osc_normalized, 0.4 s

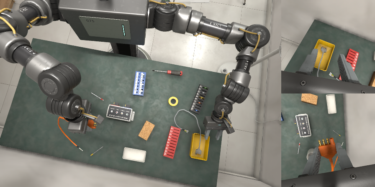R 570 -5 1243, 25 11 -96, 97 1 25, 34. L 584 557 1037, 71 6 -70, 7 -100 0, 46. Base. Camera 555 191 1944, -17 -1 -98, -9 100 0

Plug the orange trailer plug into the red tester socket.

[0.000, 0.000, 0.000, 0.000, 0.000, 0.000, 1.00, 0.000, 0.000, 0.000, 0.000, 0.000, 0.000, 0.16, 0.000, 0.000, 0.000]
